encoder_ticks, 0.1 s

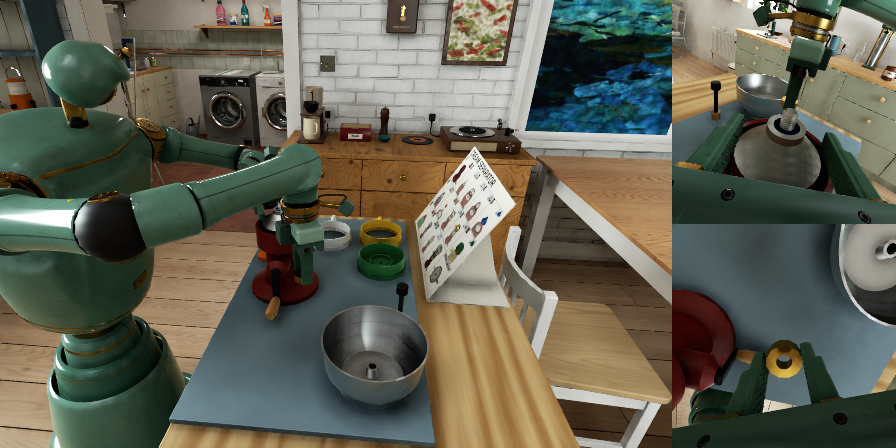R joints 113 24 -94 73 -119 114 -17, 602 -148 159, 1 0 -100, 47 -88 1, 33. L joints 71 46 -63 124 -140 31 18, 526 16 210, 50 -85 -18, -86 -51 0, 78. Torso joints 238. Base. Camera 720 -783 593, -8 89 -45, 100 9 1
3332,2324,979,2877,695,3344,1851,33,2858,2577,1327,3464,459,2399,2248,78,238,0,0,2048

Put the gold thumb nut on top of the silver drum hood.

3376,2295,976,2880,719,3372,1767,23,2858,2577,1327,3464,459,2399,2248,78,238,0,0,2048
